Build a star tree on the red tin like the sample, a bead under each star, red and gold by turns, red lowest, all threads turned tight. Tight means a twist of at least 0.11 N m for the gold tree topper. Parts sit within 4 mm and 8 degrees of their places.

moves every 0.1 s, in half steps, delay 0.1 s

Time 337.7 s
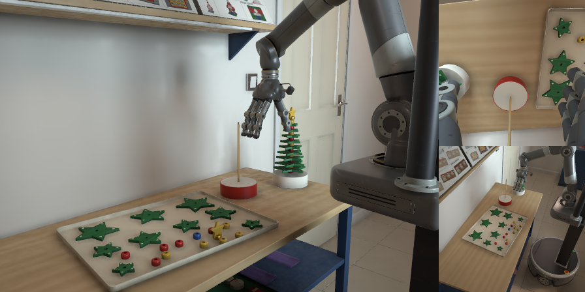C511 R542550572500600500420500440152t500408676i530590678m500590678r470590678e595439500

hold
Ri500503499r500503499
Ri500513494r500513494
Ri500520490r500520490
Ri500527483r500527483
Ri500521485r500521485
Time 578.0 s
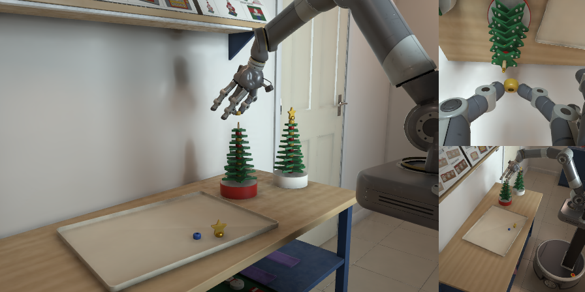C511 R517535601467588533429500430018t500477676i530600674m500518678r470600673e585449494

R501510507i500502499
Rr500501500
hold
R500500500
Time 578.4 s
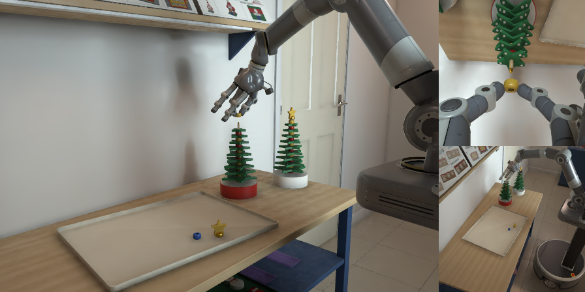C511 R517537604467588534429500430018t500477676i530602673m500518678r470603673e584450496

R500502500
R502514501
R502524501
R502524501
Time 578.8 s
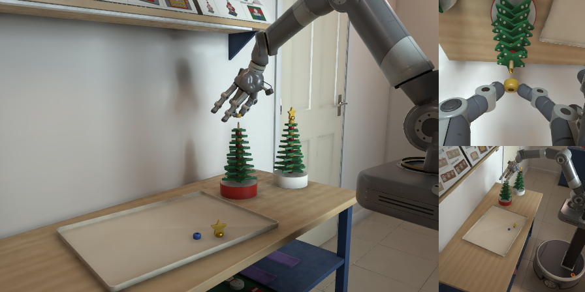C511 R517538604467588534429500430018t500477676i530602673m500518678r470603673e584450496

R500518500
R501516498
R501516498
R500516500
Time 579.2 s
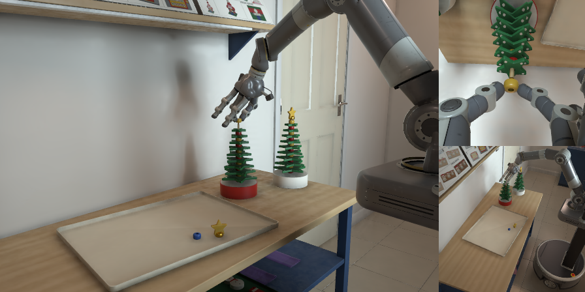C511 R517543604467588534429500430018t500477676i530602673m500518678r470603673e583451497

R500514500
R500518500
R500520500
hold
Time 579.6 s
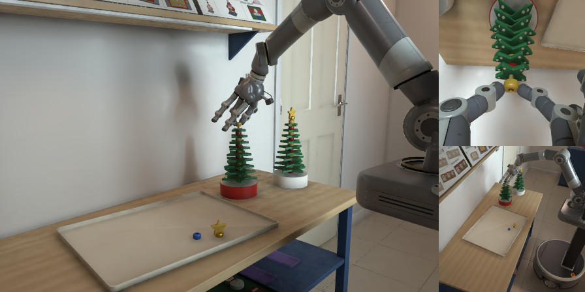C511 R517547604467588534429500430018t500477676i530602673m500518678r470603673e583451498

R502504501
hold
hold
Rt500503499m500494498
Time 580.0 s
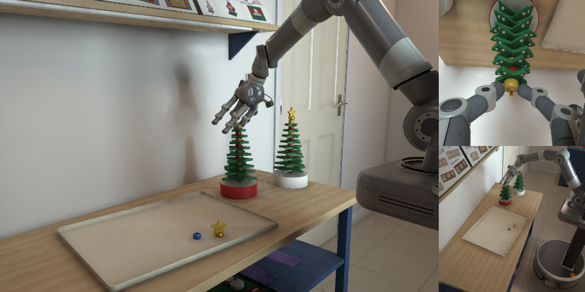C511 R517548604467588534429500430018t500477676i530602673m500518678r470603673e582452499

R498502499t500501500m500498500
Rt500499500m500501500
R500500500t500498500m500502500
Rt500497500m500503500
Rt500496500m500504500
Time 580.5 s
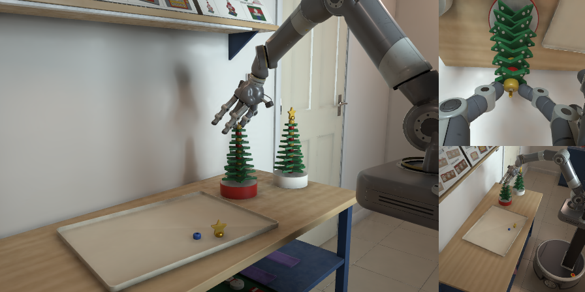C511 R517549604467588534429500430021t500475676i530602673m500520679r470603673e582452499

Rt500489500i500511493m500513500r500511493
Rt500491500i500516490r500515490
Ri500515490m500508499r500515489
Ri500511491r500512491
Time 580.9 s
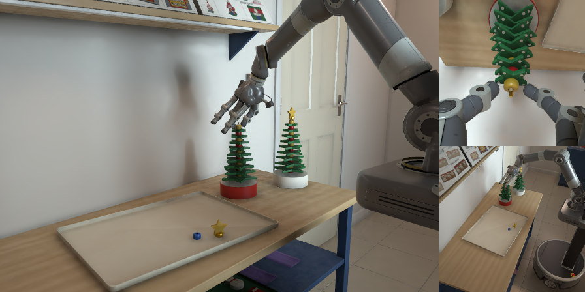C511 R517548604467588534429500430039t500467676i530612667m500530679r470611667e582452499

Rt500503500i500508493m500497500r500509493
R505486494498498499500t500504499i500505496m500495499r500504496
R513468486t500502500i500503497m500499500r500501499
R530464470500496500500t500503499i500501500m500498499
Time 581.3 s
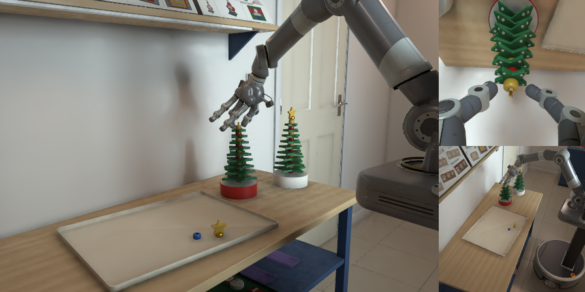C511 R518548603467588533429500429039t500467676i530624658m500530678r470624658e583451498

R549474448500492500500t500506498i500497503m500493498r500501499e547462458
R546492427498486499500t500501500i500501500m500499500r500503497e551462454
R524514412498482499500t500504499i500498502m500495499r500502498
R500534407498480499500t500498501i500501499m500503502r500505496
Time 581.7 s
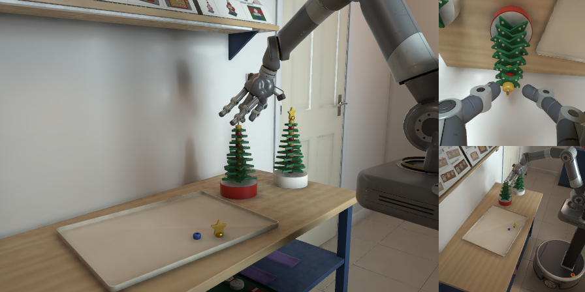C511 R526542593465588531434500425031t500471675i530624658m500526677r470621661e592444490

R487542407496480500500i500502498m500503501
R481544409496478500500t500498501
R476544411496474498500i500503497r500501499
R471546413496474498500
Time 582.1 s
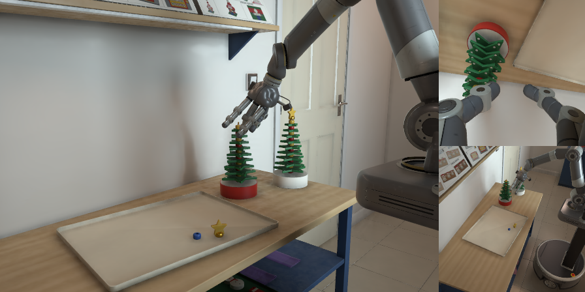C511 R524551572460589524447499415035t500470676i530622659m500528678r470625657e599440484

R468548414496474500500
R470548415496472500500
R469546416496472498500
R466546417496472498500
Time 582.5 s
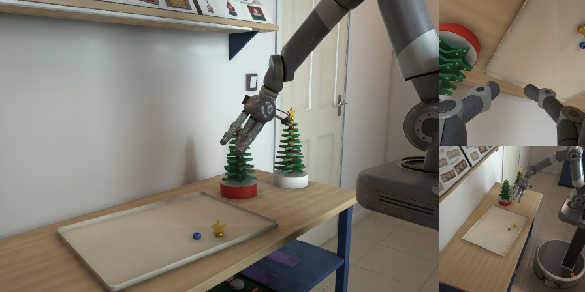C511 R517561552457589513465497406036t500469676i530622659m500529678r470625657e599440483

R465550417496472498500e474510503
R466550417496474500500
R466552417496476500500
R467552420498478499500e481514531
